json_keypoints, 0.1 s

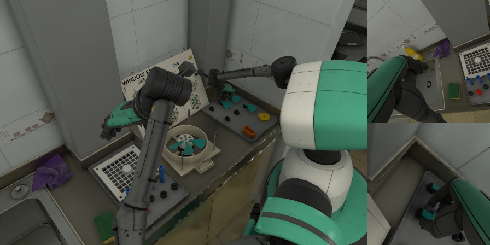R 496 -584 805, 0 1 -100, -30 -96 -1, 4, tips 15 32 124, 16 60 125, 7 44 68, -10 40 60, -21 40 54. L 424 172 1247, 0 0 -100, -100 0 0, 96, tips 15 12 123, 21 -106 124, 4 -106 125, -13 -107 122, -28 -104 102. Base. Camera 110 507 1719, 36 -64 -69, -87 -49 1
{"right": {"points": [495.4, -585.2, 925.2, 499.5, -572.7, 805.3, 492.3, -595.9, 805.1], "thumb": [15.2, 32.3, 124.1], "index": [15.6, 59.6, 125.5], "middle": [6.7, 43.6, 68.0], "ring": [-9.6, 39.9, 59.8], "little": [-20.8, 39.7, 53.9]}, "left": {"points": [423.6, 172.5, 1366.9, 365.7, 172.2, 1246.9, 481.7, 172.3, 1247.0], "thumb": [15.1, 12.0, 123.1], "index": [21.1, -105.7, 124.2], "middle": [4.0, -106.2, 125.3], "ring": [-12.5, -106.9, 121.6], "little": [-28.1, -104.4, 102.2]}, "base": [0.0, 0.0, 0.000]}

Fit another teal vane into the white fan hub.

{"right": {"points": [495.6, -585.2, 931.8, 499.1, -574.8, 811.9, 493.2, -593.9, 811.7], "thumb": [16.2, 40.5, 122.3], "index": [16.9, 52.1, 122.3], "middle": [6.7, 43.5, 65.4], "ring": [-9.6, 40.9, 57.3], "little": [-20.7, 39.7, 52.8]}, "left": {"points": [423.5, 172.4, 1367.0, 365.6, 172.1, 1246.9, 481.6, 172.2, 1247.0]}}
